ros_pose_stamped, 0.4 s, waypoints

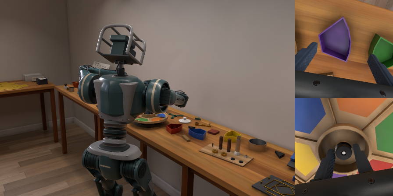R 461 30 938, 0 0 -100, -100 5 0, 37. L 538 282 972, 0 0 -100, 49 87 0, 101. Base. Camera -1247 -729 1530, 88 40 -25, 41 -91 0
right_pose: {position: {x: 0.4613, y: 0.0303, z: 0.9377}, orientation: {x: 0.689, y: -0.725, z: 0.000, w: 0.002}}
right_gripper: {position: 0.0368}
left_pose: {position: {x: 0.5379, y: 0.2815, z: 0.9725}, orientation: {x: -0.255, y: -0.967, z: -0.001, w: 0.002}}
left_gripper: {position: 0.1007}
base: {forward: 0.0000, left: 0.0000, turn_left: 0.000}

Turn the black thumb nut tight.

right_pose: {position: {x: 0.4614, y: 0.0297, z: 0.9375}, orientation: {x: 0.865, y: -0.501, z: 0.000, w: 0.003}}
base: {forward: -0.0001, left: -0.0001, turn_left: 0.000}
